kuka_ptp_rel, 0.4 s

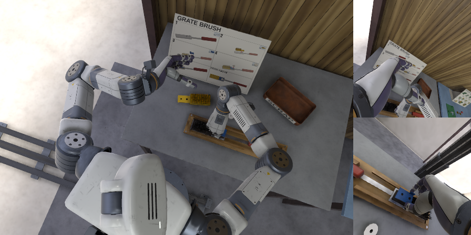R joints 64 21 -88 75 94 -103 -134, 449 -114 71, 0 0 -100, -98 -19 0, 19, tips 15 23 124, 16 68 126, 7 44 63, -10 41 57, -22 41 52. L joints 53 37 -38 144 34 -94 139, 478 61 451, 44 -83 -35, -80 -54 27, 96, tips 15 12 123, 21 -106 124, 4 -106 125, -13 -107 122, -28 -104 102. Torso joints 838. Base. Camera 121 -81 1300, 22 12 -97, 50 -86 1

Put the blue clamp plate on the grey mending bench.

R: PTP_REL {A1 0.67, A2 3.76, A3 5.65, A4 -8.71, A5 6.01, A6 3.66, A7 9.31}
R: GRIP(3.4)
R: SET_ring({ring_x -0.5, ring_y 2.5, ring_z -1.5})
R: SET_little({little_x -0.5, little_y 1.2, little_z -0.9})
L: PTP_REL {A1 0.20, A2 -0.13, A3 0.00, A4 -0.13, A5 0.11, A6 -0.12, A7 -0.02}
SET_torso({t1 -1.0})
